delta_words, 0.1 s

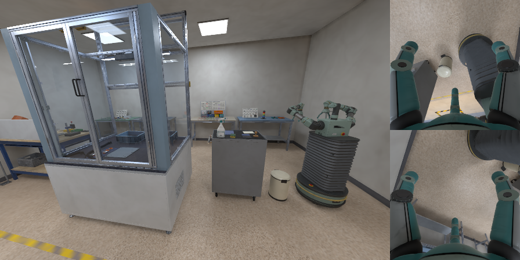R 2061 426 2063, 0 100 0, -100 0 3, 142, tips 0 -82 147, 71 41 147, -71 41 147. L 1700 452 2126, 0 100 0, 100 0 -3, 142, tips 0 82 147, 71 -41 147, -71 -41 147. Base. Camera 710, -1 26 97, 100 3 0

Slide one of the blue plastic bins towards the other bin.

R near 1 tipaway 0 L near 1 tipaway 0 B518496502
